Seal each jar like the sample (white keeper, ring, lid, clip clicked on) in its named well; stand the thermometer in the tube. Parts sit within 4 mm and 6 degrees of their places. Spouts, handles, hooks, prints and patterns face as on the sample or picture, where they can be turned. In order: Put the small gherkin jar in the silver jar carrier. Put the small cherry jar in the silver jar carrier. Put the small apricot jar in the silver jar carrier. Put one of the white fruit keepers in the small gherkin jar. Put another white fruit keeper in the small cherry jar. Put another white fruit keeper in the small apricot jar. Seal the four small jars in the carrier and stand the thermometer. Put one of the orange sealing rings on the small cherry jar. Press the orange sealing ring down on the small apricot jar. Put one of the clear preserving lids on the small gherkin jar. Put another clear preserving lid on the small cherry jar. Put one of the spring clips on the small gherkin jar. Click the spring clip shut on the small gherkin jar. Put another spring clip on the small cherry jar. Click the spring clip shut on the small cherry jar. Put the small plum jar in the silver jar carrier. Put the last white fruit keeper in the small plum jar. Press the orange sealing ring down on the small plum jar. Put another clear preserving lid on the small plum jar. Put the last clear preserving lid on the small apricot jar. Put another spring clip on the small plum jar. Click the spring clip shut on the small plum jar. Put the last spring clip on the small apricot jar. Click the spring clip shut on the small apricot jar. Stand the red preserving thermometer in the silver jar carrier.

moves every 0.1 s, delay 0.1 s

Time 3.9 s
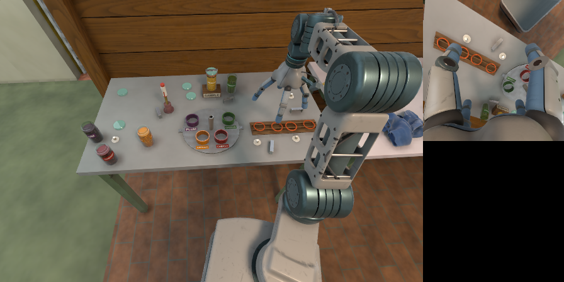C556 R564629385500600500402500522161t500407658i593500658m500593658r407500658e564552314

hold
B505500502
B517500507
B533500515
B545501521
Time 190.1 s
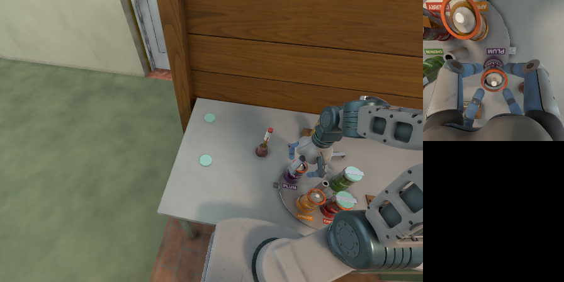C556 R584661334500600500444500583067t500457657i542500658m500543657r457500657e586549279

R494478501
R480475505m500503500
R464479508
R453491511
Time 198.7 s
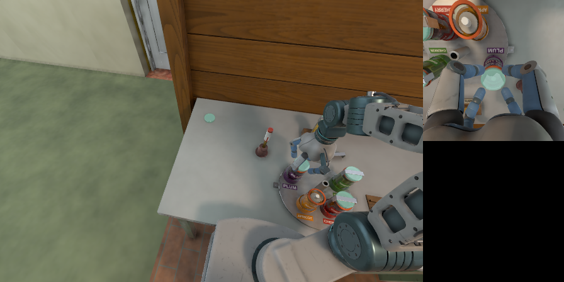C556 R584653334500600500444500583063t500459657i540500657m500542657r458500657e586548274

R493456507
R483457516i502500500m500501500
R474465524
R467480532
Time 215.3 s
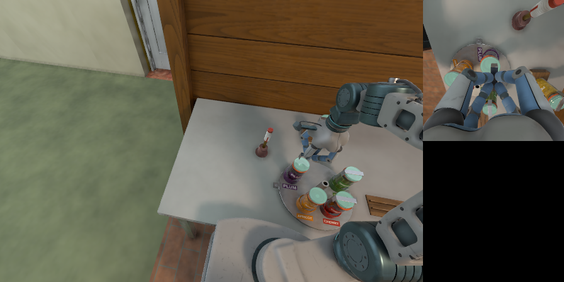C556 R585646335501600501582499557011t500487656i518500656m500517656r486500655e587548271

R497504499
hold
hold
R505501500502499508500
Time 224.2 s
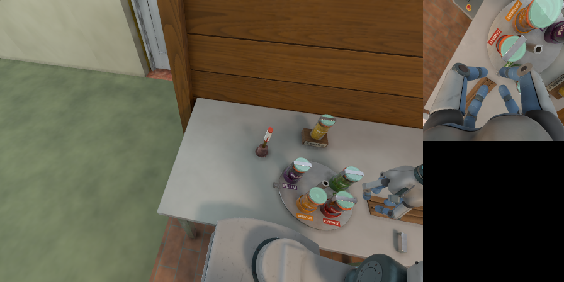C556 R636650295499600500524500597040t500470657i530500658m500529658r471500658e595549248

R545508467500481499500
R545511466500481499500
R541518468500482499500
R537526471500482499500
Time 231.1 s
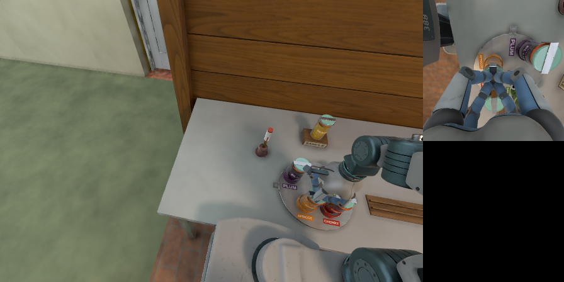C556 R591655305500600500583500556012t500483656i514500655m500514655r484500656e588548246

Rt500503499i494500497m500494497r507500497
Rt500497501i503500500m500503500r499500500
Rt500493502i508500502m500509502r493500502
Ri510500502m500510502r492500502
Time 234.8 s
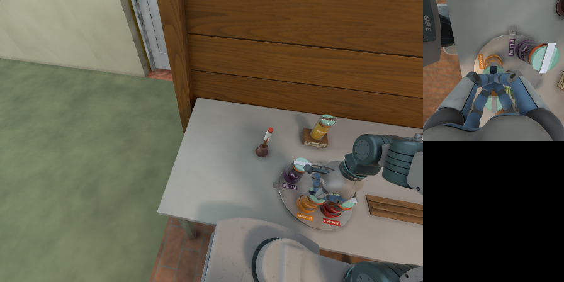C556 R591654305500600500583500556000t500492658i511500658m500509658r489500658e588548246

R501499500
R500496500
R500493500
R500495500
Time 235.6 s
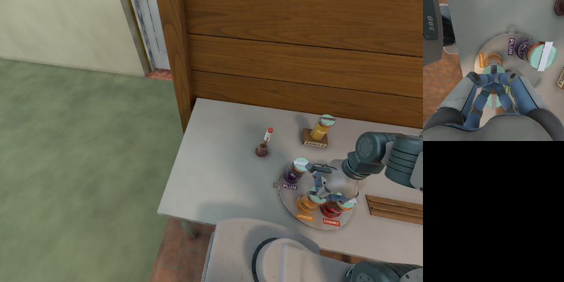C556 R591652305500600500583500556000t500492658i511500658m500509658r489500658e587548244

R491486516500492500500t500487500i507500498m500509498r493500498
R489490521500486500500t500483499i518500499m500521499r482500499
R488492523500482500500t500480501i518500500m500520500r482500500
R488494524500481500500t500488500
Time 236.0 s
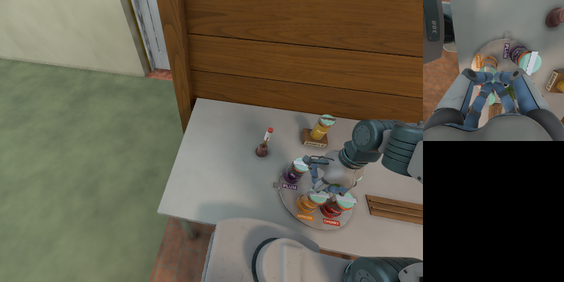C556 R587646312500600500574500567023t500479657i521500657m500521657r479500657e588548249

R487495523500482500500t500494500
R487495524500482500500
R487495523500482500500
R487496523500482500500
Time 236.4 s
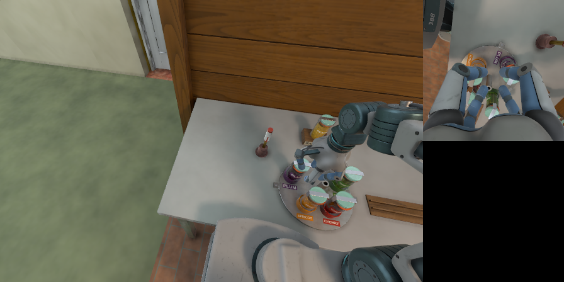C556 R581644322500600500553500585042t500470658i530500657m500530657r470500657e588548258

R487496524500482500500
R487496524500482500500
R487496523501482500500
R487496523501482500500
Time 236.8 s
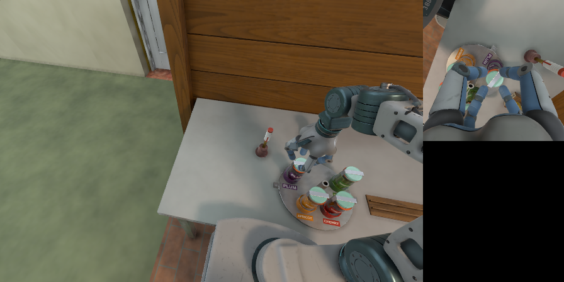C556 R576642332500600500529501596042t500470658i531500657m500530657r469500657e586549268

R487496524500482500500
R487496524500482500500
R487496524500482500500
R488496523501482500500
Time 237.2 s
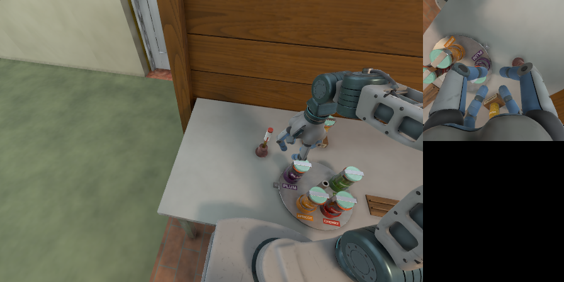C556 R570640342500600500502500600042t500470658i531500657m500530657r469500657e584550277

R487496523501482500500
R487496524500482500500
R487497524500482500500
R487498524500482500500
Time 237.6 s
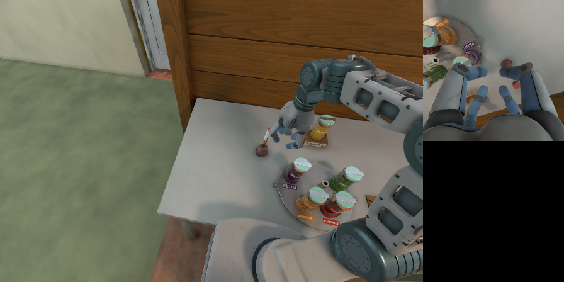C556 R565638352500600499475501597042t500470658i531500657m500530657r469500657e581552287

R487498523501482500500
R487499523501482500500
R489503521500485500500e493509520
R491507517500488500500e494510517
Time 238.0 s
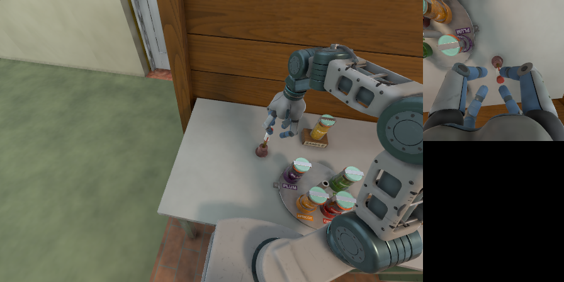C556 R559638362500600500451500587042t500470658i531500657m500530657r469500657e578555296

R495505509
R498502503501498500500
R500500500
hold
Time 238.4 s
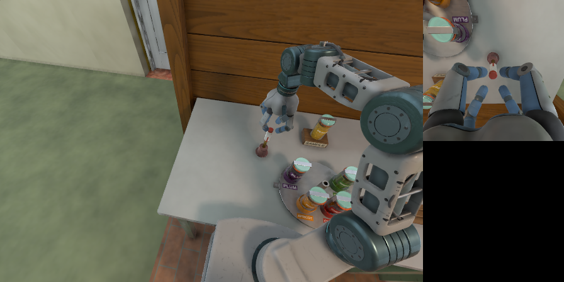C556 R557639365500600500444500583042t500470658i531500657m500530657r469500657e577556298

R500501500t500505500i495500500m500495500r505500500
R501507500
R502513499t500505500i495500500
R501519499t500505500i495500500m500495500r505500500
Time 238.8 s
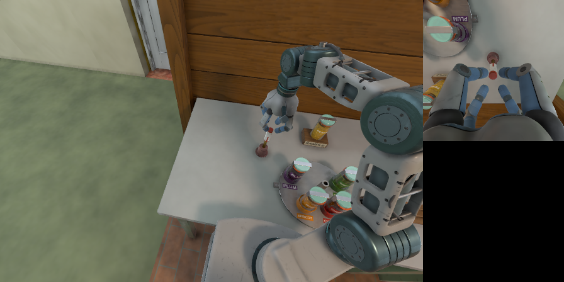C556 R557641365500600500444500583035t500473658i527500657m500527657r472500657e577556299

R500521499t500505500i495500500m500495500r505500500
R500520500t500505500i495500500m500495500r505500500
R500516500t500506500i495500500m500495500r505500500
R500510500t500505500i495500500m500495500r505500500
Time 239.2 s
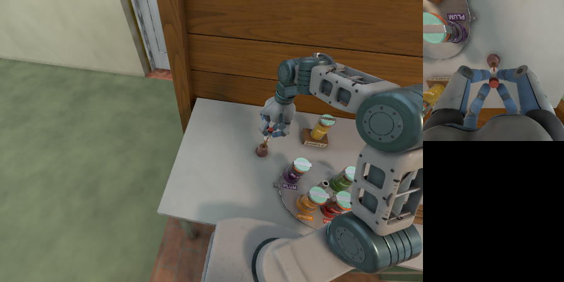C556 R558650365500600500444500583022t500480658i521500658m500521657r478500657e576558301

Rt500506500i495500500m500495500r505500500
Rt500500499i499500500m500501500r505500500
Rt500504497i494500497m500494497r505500497
Rt500510494i486500492m500485492r513500492
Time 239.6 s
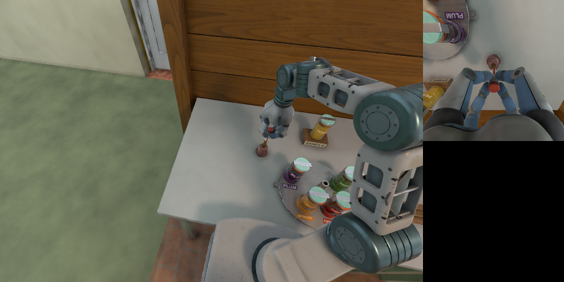C556 R558651365500600500444500583018t500483657i519500658m500520658r482500658e576558301

R500499500t500515492i478500487m500477487r520500487
R500491500t500515492i478500487m500477487r521500488
R500482500
R500476500t500514493m500478488
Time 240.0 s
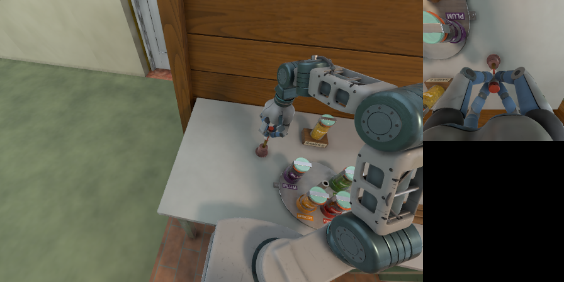C556 R558648365500600500444500583015t500484657i517500657m500518657r483500656e576557300

R500475499i479500488
R502474498
R504472496
R508467492
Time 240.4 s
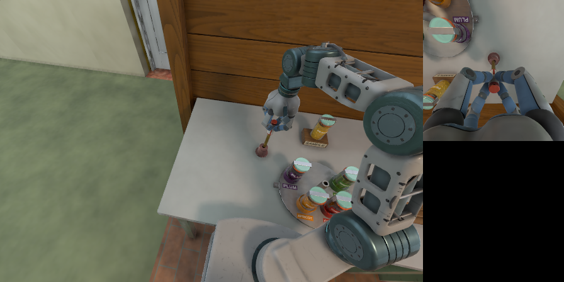C556 R558637364500600500444500583015t500484657i517500657m500518657r483500656e577555296

R513463486
R521464479
R528469472
R533478467
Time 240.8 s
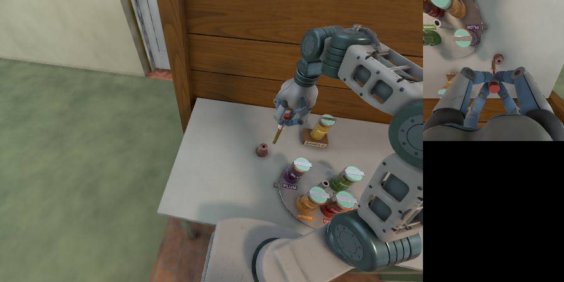C556 R567622356500600501444499583015t500484657i517500657m500518657r483500656e582551285

R535485465
R535489464
R535490463
R535491463
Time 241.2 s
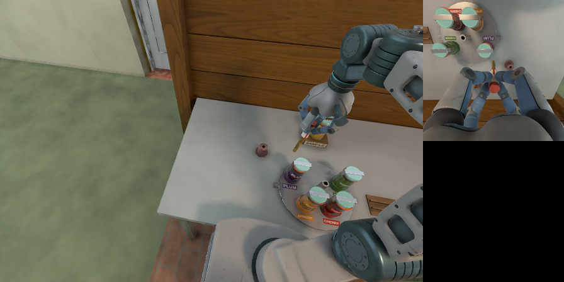C556 R582616341500600501444499583015t500484657i517500657m500518657r483500656e587548268

R536492464
R536496464
R535502464
R531515469
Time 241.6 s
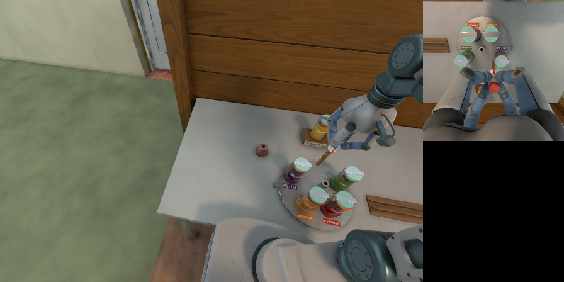C556 R597615325500600500444499583015t500484657i517500657m500518657r483500656e589548254

R525526475
R515528485
R506524493
R501514499
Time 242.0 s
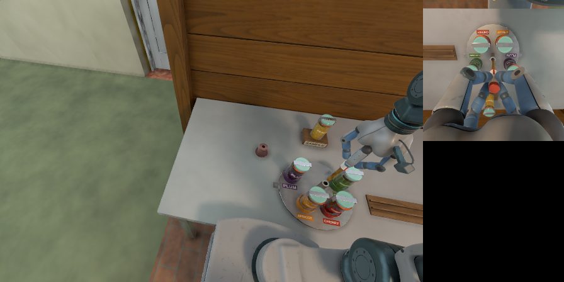C556 R604626318500600500444500583015t500484657i517500657m500518657r483500656e588548249

hold
hold
hold
hold
R499502500
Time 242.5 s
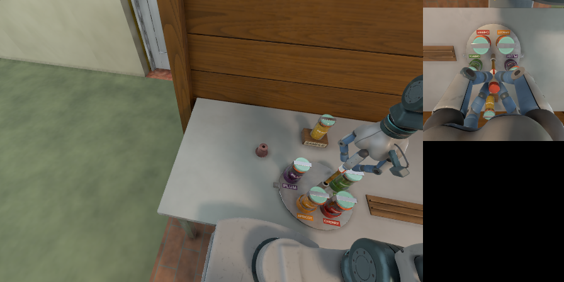C556 R604627318500600500444500583015t500484657i517500657m500518657r483500656e589548249

R499504500
R500506501
R500506501
R500506500
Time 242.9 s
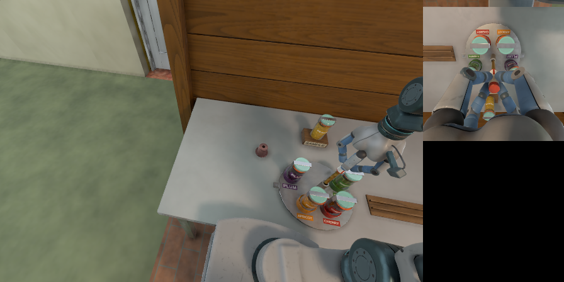C556 R604629318500600500444500583015t500484657i517500657m500518657r483500656e589548250

R500505499
R500503500
R500501500
hold
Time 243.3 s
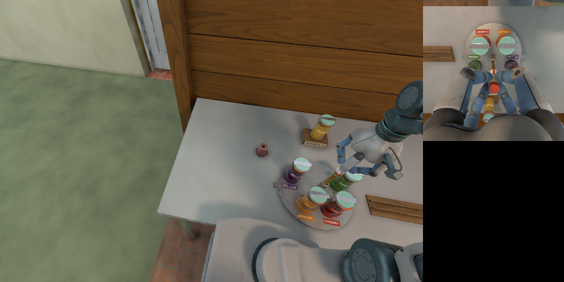C556 R604631318500600500444500583015t500484657i517500657m500518657r483500656e589548250

hold
R500509500
R500520500
R500528500t500513494i478501488m501477487
R500530500
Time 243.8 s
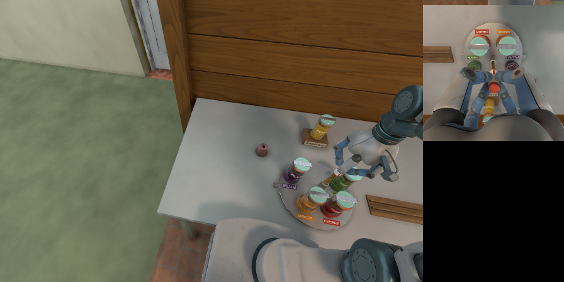C556 R604636318500600500444500583015t500484657i517500657m500518657r483500656e589548253

R500530500
R500527500
R500520500
R500513500
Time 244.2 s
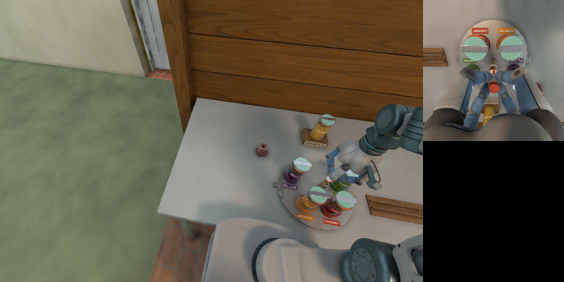C556 R604649318500600500444500583015t500484657i517500657m500518657r483500656e590548258

hold
hold
hold
R500500500
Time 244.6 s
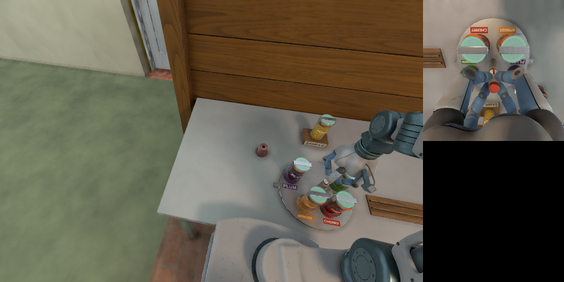C556 R604651318500600500444500583016t500483657i518500657m500519657r482500657e591548258

R500501500t500510495i483500491m501483491r516500492
Rt500503498i494500497m500494497r505500497
Rt500499500i501500500m500501500r499500500
Rt500497500i503500500m500503500r497500500
Rt500495500i505500500m500505500r495500500
Rt500482500i517500500m500517500r482500500
Rt500479500i520500500m500519500r480500500
Rm500514500r485500500
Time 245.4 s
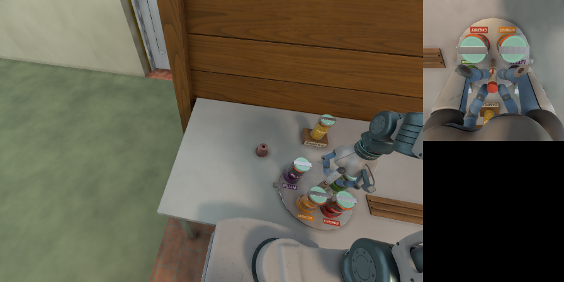C556 R604651318500600500444500583047t500467657i532500658m500533657r468500657e591548258

Rt500493500i508500500
hold
hold
hold
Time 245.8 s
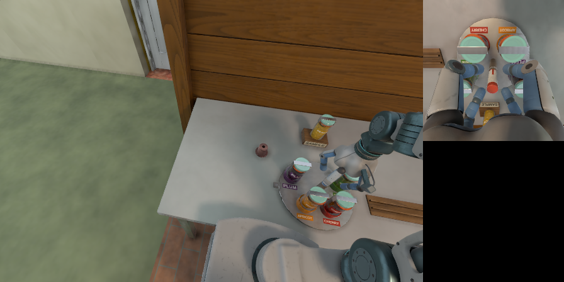C556 R604651318500600500444500583060t500460657i539500657m500539657r461500657e591548258

R500498500
R500490500
R500481500
R499470499
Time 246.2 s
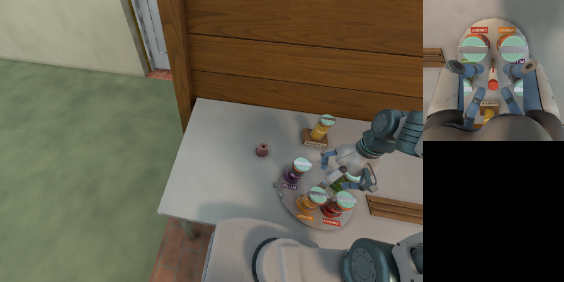C556 R604647318500600500444500583060t500460657i539500657m500539657r461500657e590548256

R499461498
R498458489
R496459480
R494465471
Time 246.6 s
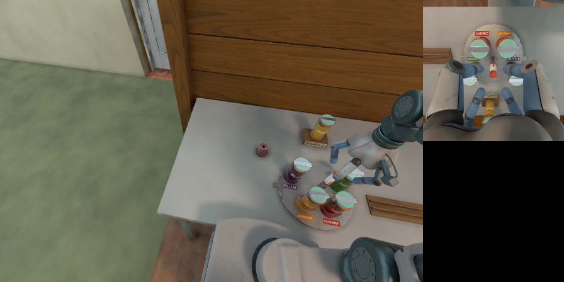C556 R603630314500600501444500583060t500460657i539500657m500539657r461500657e588548245

R493474467
R494482470
R496488478
R498494489
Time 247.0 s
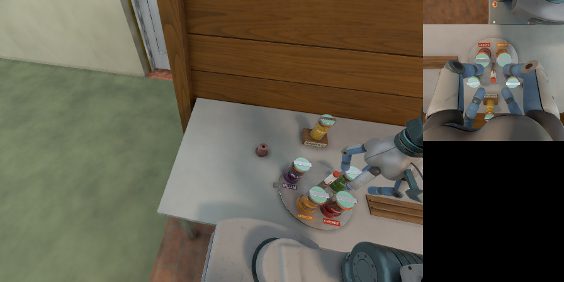C556 R601621302500600501444499583060t500460657i539500657m500539657r461500657e585549232

hold
hold
hold
hold
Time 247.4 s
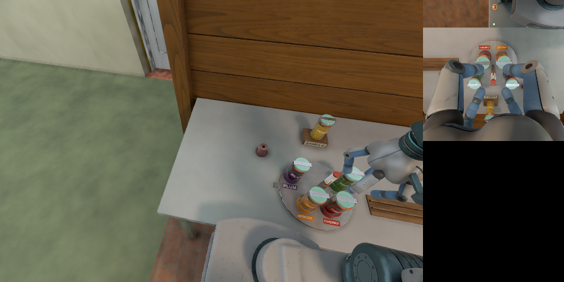C556 R601621301500600500444500583060t500460657i539500657m500539657r461500657e585550231

hold
R500499500
hold
hold
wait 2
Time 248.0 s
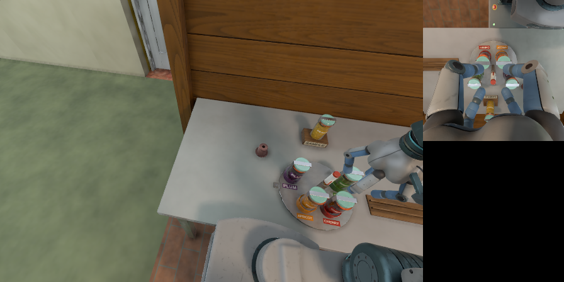C556 R601621301500600500444500583060t500460657i539500657m500539657r461500657e585550231

hold
hold
hold
hold
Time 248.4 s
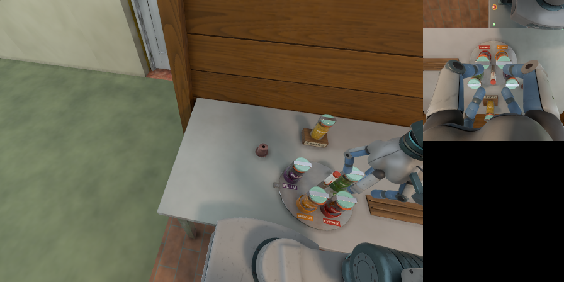C556 R601621301500600500444500583060t500460657i539500657m500539657r461500657e585550231

hold
hold
hold
hold
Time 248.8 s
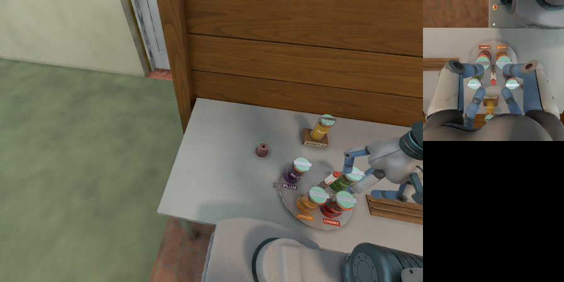C556 R601621301500600500444500583060t500460657i539500657m500539657r461500657e585550231

done
